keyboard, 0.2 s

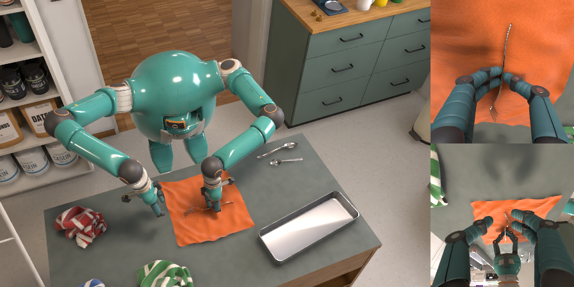R -194 1112 684, 25 96 9, -32 -1 95, 30, tips 0 -24 146, 12 23 147, -12 23 146. L -16 1218 751, 1 100 0, 38 0 -93, 2, tips 0 10 145, 12 -9 145, -12 -10 146. Base. Camera 2101, -1 76 66, 100 1 0

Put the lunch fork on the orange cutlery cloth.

L> z7 thumb 0 4 0 index 0 -3 0 middle 0 -3 0
